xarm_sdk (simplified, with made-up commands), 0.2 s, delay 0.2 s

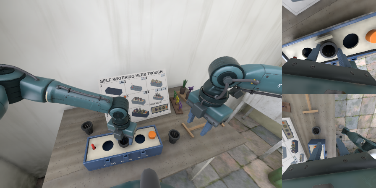R 367 -177 244, 0 0 -100, -86 -50 0, 48. L 381 98 97, 2 1 -100, -26 -96 -2, 55. Base. Head 4 38. Camera 115 6 574, 79 5 -62, 6 -100 0
right.set_servo_cartesian([367.0, -177.1, 244.1, -179.9, 0.0, -59.8])
right.set_gripper_position(370)
left.set_servo_cartesian([381.4, 98.4, 96.5, -179.1, -0.7, -15.3])
left.set_gripper_position(424)
base.move(0.0, 0.0, 0.0)
head.move(3.6, 38.0)

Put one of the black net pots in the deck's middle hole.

right.set_servo_cartesian([367.1, -177.3, 244.2, -179.9, 0.0, -59.8])
left.set_servo_cartesian([381.1, 98.4, 93.9, -179.1, -0.7, -15.3])
left.set_gripper_position(516)
base.move(0.1, -0.1, 0.0)
